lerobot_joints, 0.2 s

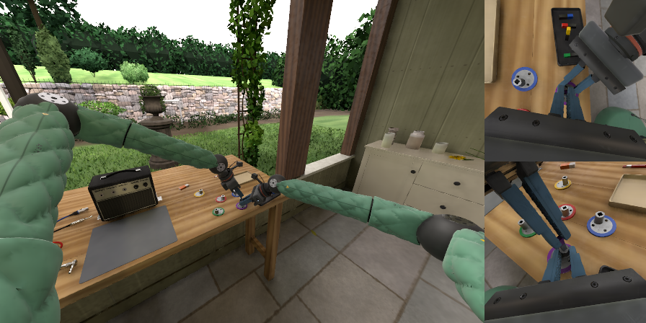R joints 81 16 -92 85 -69 41 -40, 795 266 20, -7 78 -63, 100 8 0, 17. L joints -53 129 37 111 108 -32 -6, 792 280 67, 33 -38 -87, -75 -66 0, 7. Torso joints 537. Camera 151 36 532, 87 32 -39, 34 -94 0
{"right_j1.pos": 81.2, "right_j2.pos": 15.6, "right_j3.pos": -91.5, "right_j4.pos": 85.2, "right_j5.pos": -68.7, "right_j6.pos": 40.8, "right_j7.pos": -39.6, "right_grip.pos": 16, "left_j1.pos": -52.5, "left_j2.pos": 129.5, "left_j3.pos": 36.5, "left_j4.pos": 110.6, "left_j5.pos": 108.4, "left_j6.pos": -31.7, "left_j7.pos": -5.9, "left_grip.pos": 6, "t1.pos": 536.7}

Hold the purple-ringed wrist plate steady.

{"right_j1.pos": 81.3, "right_j2.pos": 15.6, "right_j3.pos": -91.5, "right_j4.pos": 85.2, "right_j5.pos": -68.7, "right_j6.pos": 40.8, "right_j7.pos": -39.6, "right_grip.pos": 0, "left_j1.pos": -53.0, "left_j2.pos": 129.6, "left_j3.pos": 36.3, "left_j4.pos": 110.5, "left_j5.pos": 108.1, "left_j6.pos": -31.3, "left_j7.pos": -5.8, "left_grip.pos": 0, "t1.pos": 536.6}
